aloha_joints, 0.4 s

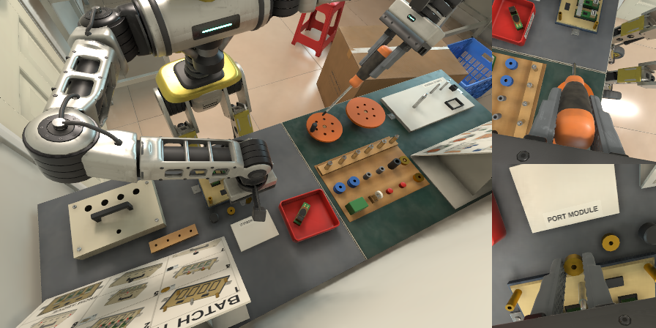R joints 98 26 -109 100 -86 73 -103, 427 -77 853, 0 0 -100, -9 -100 0, 20. L joints 97 75 -67 108 127 -100 -51, 350 271 1086, -4 -49 -87, -100 8 0, 29. Torso joints 359. Base. Camera 607 -212 1451, -40 26 -88, 48 88 5
[1.686, 1.317, -1.167, 1.881, 2.221, -1.746, -0.885, 0.26, 1.705, 0.451, -1.907, 1.747, -1.498, 1.276, -1.789, 0.18, 0.359, 0.000, 0.000, 0.000]

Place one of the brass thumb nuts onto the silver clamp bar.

[1.686, 1.317, -1.167, 1.881, 2.222, -1.747, -0.885, 0.01, 1.767, 0.411, -1.819, 1.926, -1.457, 1.356, -2.169, 0.00, 0.359, 0.000, 0.000, 0.000]
